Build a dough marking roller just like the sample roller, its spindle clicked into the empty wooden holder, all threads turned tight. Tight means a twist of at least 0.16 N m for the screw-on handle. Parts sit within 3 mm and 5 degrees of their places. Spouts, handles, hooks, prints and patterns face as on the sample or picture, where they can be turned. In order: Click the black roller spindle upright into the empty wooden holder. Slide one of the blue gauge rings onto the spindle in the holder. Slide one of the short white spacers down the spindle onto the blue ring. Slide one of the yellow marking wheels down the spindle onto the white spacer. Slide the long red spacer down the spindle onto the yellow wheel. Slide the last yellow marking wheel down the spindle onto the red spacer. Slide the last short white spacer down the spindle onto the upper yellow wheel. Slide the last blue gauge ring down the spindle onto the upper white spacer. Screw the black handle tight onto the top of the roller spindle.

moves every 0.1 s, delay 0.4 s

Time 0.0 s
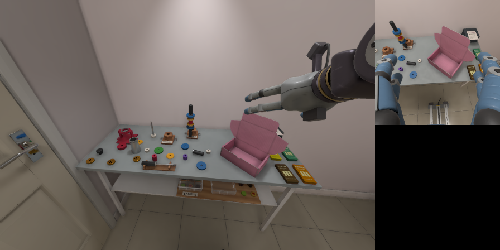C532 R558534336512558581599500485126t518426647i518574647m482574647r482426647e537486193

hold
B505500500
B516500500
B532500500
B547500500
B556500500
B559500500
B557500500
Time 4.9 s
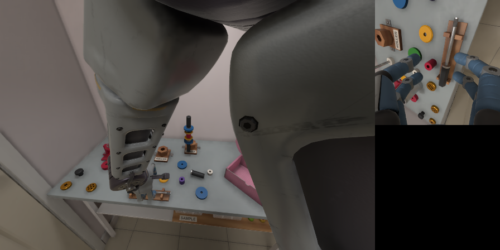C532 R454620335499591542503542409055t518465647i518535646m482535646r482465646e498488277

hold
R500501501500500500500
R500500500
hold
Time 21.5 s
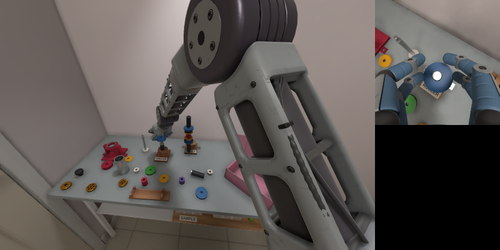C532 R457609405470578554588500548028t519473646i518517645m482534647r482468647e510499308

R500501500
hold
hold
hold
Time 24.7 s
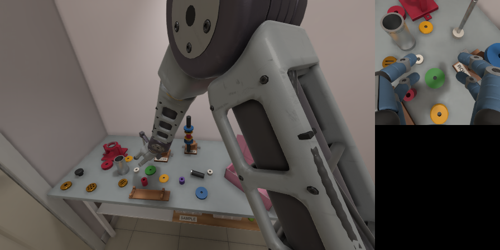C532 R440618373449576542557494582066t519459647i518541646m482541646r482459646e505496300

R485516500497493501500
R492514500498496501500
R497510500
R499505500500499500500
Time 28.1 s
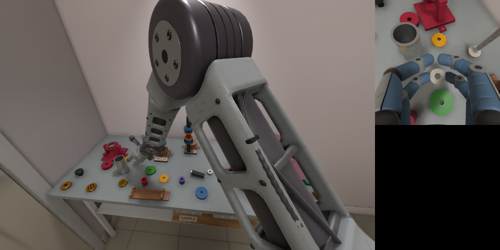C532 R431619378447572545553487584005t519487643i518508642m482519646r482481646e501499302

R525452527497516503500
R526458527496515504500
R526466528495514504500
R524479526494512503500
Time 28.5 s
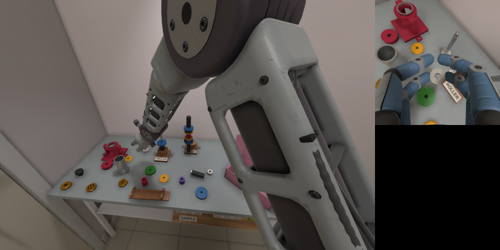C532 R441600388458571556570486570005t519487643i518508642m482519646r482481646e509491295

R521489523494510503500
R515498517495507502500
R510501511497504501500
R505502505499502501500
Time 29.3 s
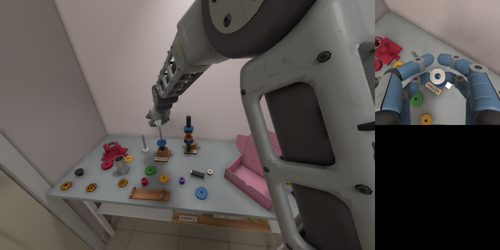C532 R458583404469576557588500548005t519487643i518508642m482519646r482481646e516489296

R500502500503500501500
R500505499504500501500
R501508499504499502500
R501514499
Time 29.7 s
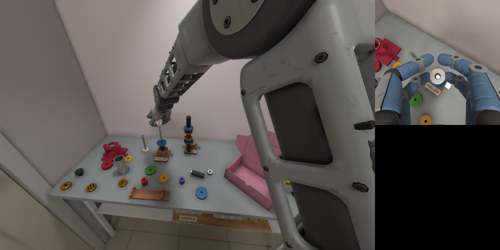C532 R458583404469576558588500548005t519487643i518508642m482519646r482481646e516489296

R501521500
R499529500
R500534500
R500536500
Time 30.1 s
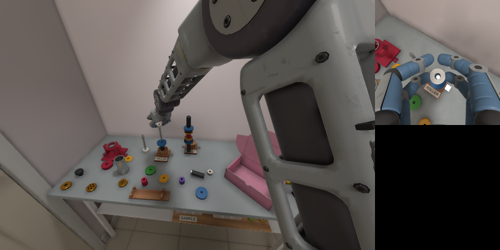C532 R458585404467572561588500548005t519487643i518508642m482519646r482481646e516489297

R500535500
R500531500
R501526499
R500517499
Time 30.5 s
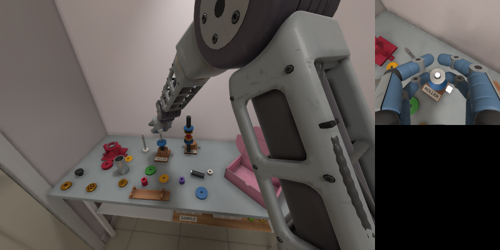C532 R458598404467572561588500548005t519487643i518508642m482519646r482481646e513494303

R500511500
hold
hold
hold
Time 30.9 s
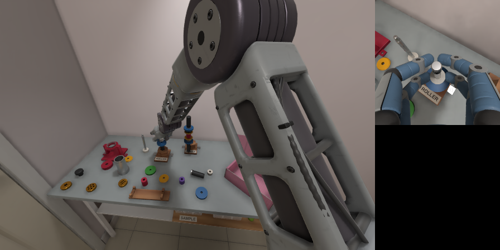C532 R458610404467572561588500548005t519487643i518508642m482519646r482481646e510499307

hold
R500501500
hold
hold
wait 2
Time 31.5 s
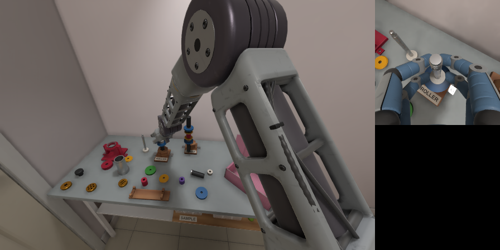C532 R458611404466572561588500548005t519487643i518508642m482519646r482481646e510499308

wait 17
R502500496t500496502i500505502m500493498r500507498
R505499491t500481504i500522505m500510501r500490501
R509498483501500500500t500466503i500538505m500528501r500473501
R511497475t500466501i500539502m500532500r500468500
R511502466503499501500i500527500r500475500
R510509458504498503500m500513499r500487499
R508519452506497504500
R506525449507496504500
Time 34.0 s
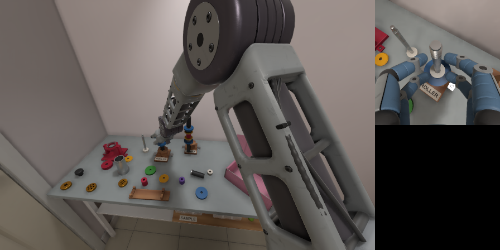C532 R460611400466571562588499548053t519464647i518532648m482533647r482467647e512496304

R504530449507496504500
R503529452506496505500
R502528461505496504500
R502525471504497503500
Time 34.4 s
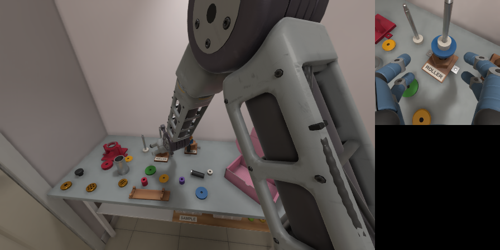C532 R463614385462566565586500550087t519449646i518551647m482551647r482449647e512493300

R501519483502498501500
R500513492
hold
R500502500
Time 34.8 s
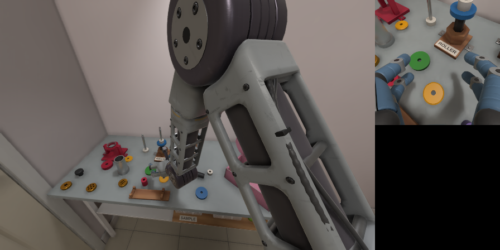C532 R465627364455557568583500556088t519448646i518552647m482552647r482448647e503500305

hold
hold
R500503500t500505500i500499500m500498500r500502500
R501507500500500501500t500508500i500495500m500495500r500505500
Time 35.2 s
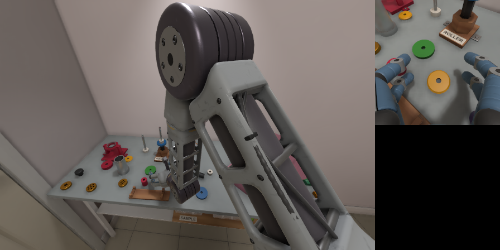C532 R465632361454556568582499557088t519448646i518552647m482552647r482448647e501503307

R501511500t500511500i500492500m500491500r500509500
R502513499t500510500i500489500m500489500r500511500
R501510499t500506500i500488500m500488500r500512500
R501507500t500503500i500488500m500488500r500512500
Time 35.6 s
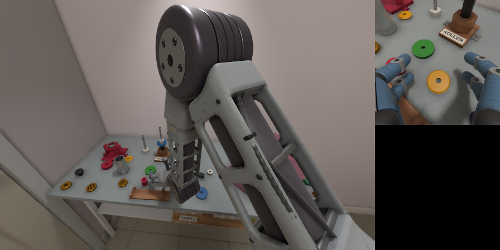C532 R465633361453556568582500557083t519452646i518551647m482550647r482450646e500504308

Rt500504500i500488500m500488500r500512500
R500502500t500507500i500488500m500488500r500512500
Rt500510500i500488500m500488500r500512500
Rt500511500i500495500m500488500r500505500
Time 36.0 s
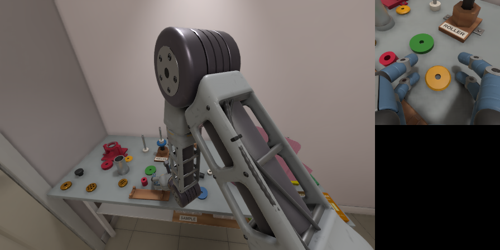C532 R465637360453556568582500557061t519461646i518538647m482539647r482463647e499508311

Rt500510500i500495500m500499500r500499500
Rt500500499i500497499m500494499r500505499
Rt500497499i500496498m500494498r500507498
Ri500497499
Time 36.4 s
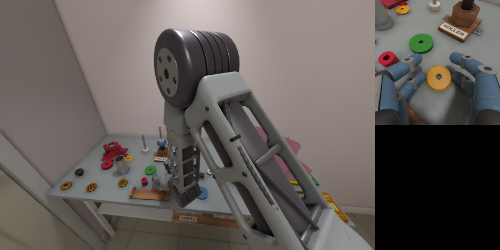C532 R465637360453556569582500557038t519471646i518525647m482533647r482471647e499508311

R500498500t500499500
R500493501
R499482504
R499472507501501501500
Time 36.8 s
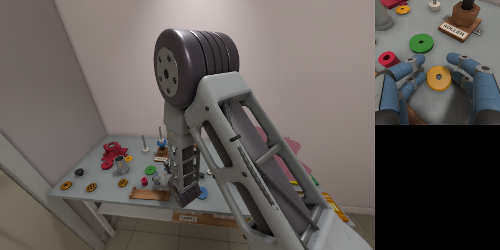C532 R465637360453556568582500557034t519472646i518522645m482533647r482472646e499508311

R499461512
R499455517501502501500
R498451521501502501500
R498451523501502501500
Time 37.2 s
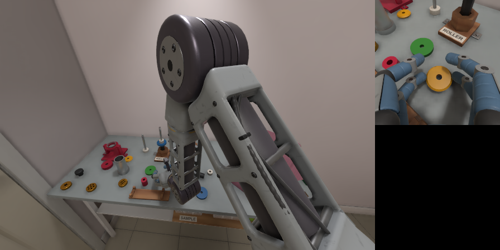C532 R465630362453555569583500556033t519472646i518521646m482533647r482472646e502502307

R498450524502502500500
R498450524502502500500
R498451524501502501500
R498453525501502501500
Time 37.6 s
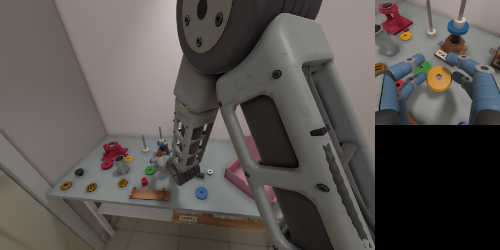C532 R465611370454554571584500554033t519472646i518521646m482533647r482472646e512490295

R498461526500502500500
R498470527499503499500
R498483528498503499500
R498492525498502499500
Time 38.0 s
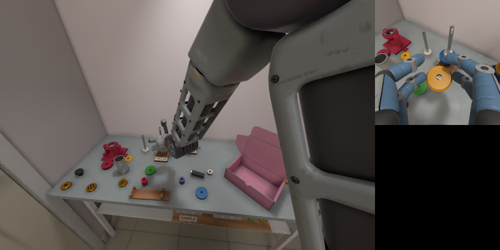C532 R464591380456552573586500552033t519472646i518521646m482533647r482472646e520483286

R499500520498501499500
R499501512499501499500
R499502506
hold
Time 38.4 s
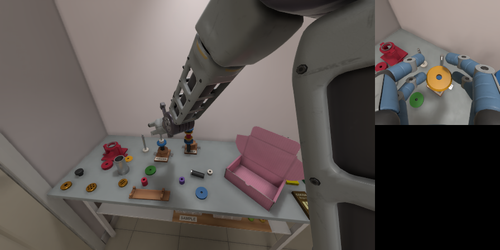C532 R463582391459555573587500549033t519472646i518521646m482533647r482472646e522482286

hold
hold
hold
hold
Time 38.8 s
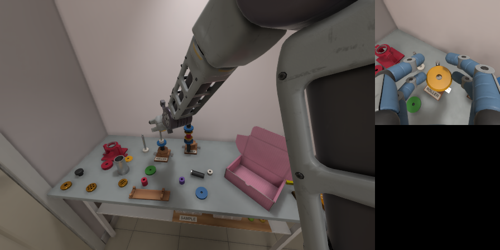C532 R463583394460556573588500548033t519472646i518521646m482533647r482472646e521483288

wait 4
R498500503
R496500507
R492500513499500500500
R489500518
R489501518499500500500
R491502514
R494504509
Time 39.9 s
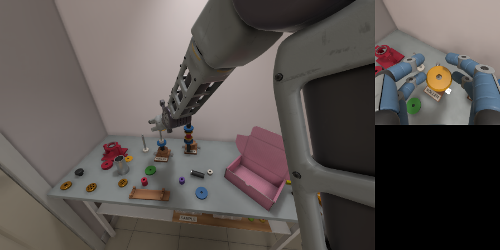C532 R462583396460556573588500548033t519472646i518521646m482533647r482472646e520485290

R497507504
R500511501
R500515500
R500522500
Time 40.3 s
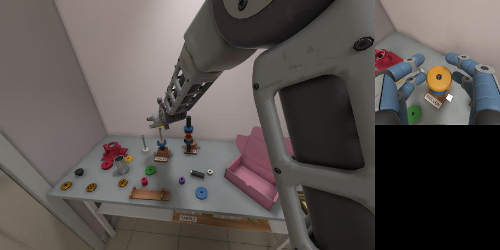C532 R458583403460557572588500548033t519472646i518521646m482533647r482472646e517488294

R500529500
R500533500
R500533500
R500529499
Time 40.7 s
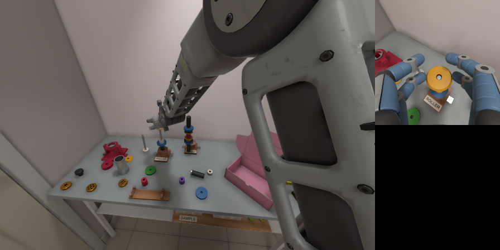C532 R458588403460557572588500548033t519472646i518521646m482533647r482472646e515490298

R501523499
R500515500
R500509500
R500504500
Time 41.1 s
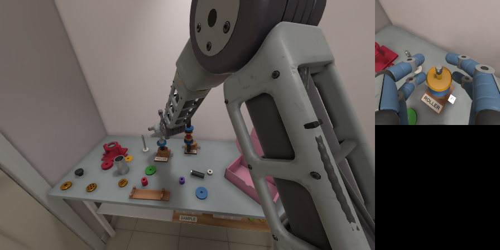C532 R458601404460556572588500548033t519472646i518521646m482533647r482472646e512496304

hold
hold
R502498497
R504497492t500497501i500504501m500497500r500502500
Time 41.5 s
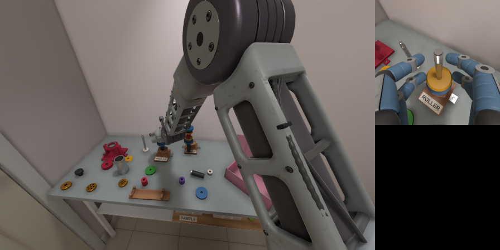C532 R458607403460556572588500548033t519472646i518521646m482533647r482472646e510498307

R507496484499499499500t500492501i500513501m500503500r500494500
R508497476498498499500t500488501i500519501m500508500r500487500
R504499468497496499500t500490500m500510500r500486500
R497505462496494498500i500510500m500507500
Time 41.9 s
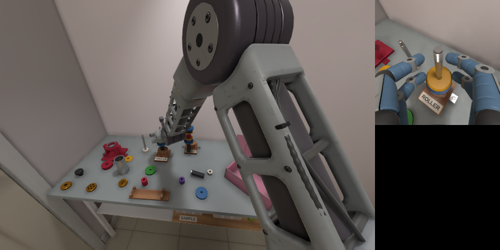C532 R458607403460556572588500548033t519472646i518521646m482533646r482472646e511497306

R488511458494491496500
R480516456492488495500
R476519455491487495500
R475521454492486494500
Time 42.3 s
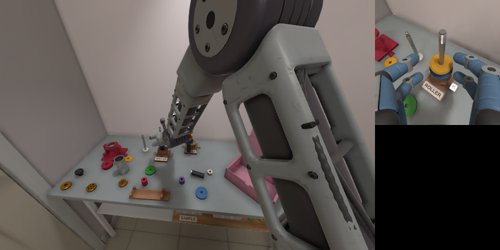C532 R460606392458559569586501551062t519460647i518538647m482539647r482462646e513492300

R475521455493486493500
R476522458494487493500
R481521466495490495500
R486520475497492496500
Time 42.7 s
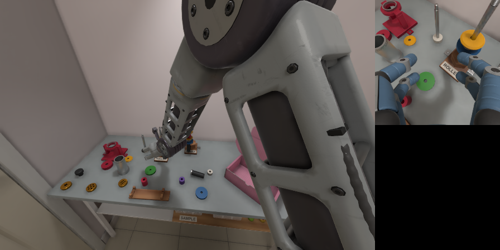C532 R453612376453567557578501563065t519459647i518540647m482541647r482459646e510491296

R492516485498495497500
R496512493
hold
hold
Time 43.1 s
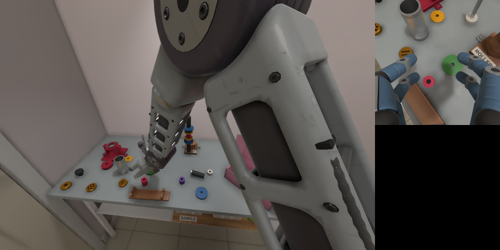C532 R442622357451576542565500576065t519459647i518540647m482541647r482459646e503493294

R500500500
hold
R500501500t500502500i500498500m500498500r500502500
R501505500t500505500i500495500m500495500r500505500
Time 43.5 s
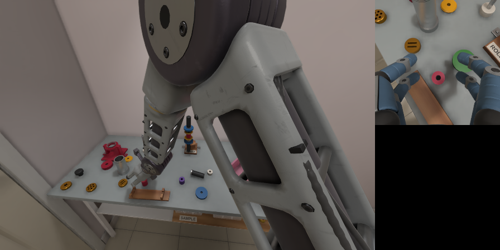C532 R441626354451578539562500578065t519459647i518540647m482541647r482459646e501495295

R501510500t500509500i500491500m500491500r500509500
R501517499t500511500i500489500m500489500r500511500
R501520499t500511500i500488500m500488500r500512500
R501518499t500511500i500488500m500488500r500512500
R501511500t500511500i500489500m500488500r500512500
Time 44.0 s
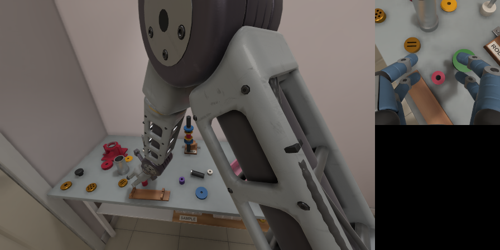C532 R441628354451578539563500578060t519462647i518538647m482538647r482461646e501495296

Rt500503499i500495499m500496499r500504499
R500501500t500507498i500490497m500491497r500509497
R500500500t500502500i500498500m500498500r500501500
Rt500500501i500499500m500499500
